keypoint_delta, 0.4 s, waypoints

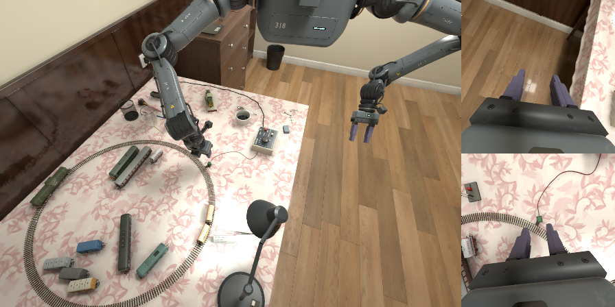R -107 738 575, 12 94 33, 94 0 -34, 34. L 589 698 630, -11 77 -63, -99 0 17, 52. Base. Camera 871, 1 79 61, 100 -1 0

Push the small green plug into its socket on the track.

R499497498502499501502498501 L501500501500500500499500499 B500500500
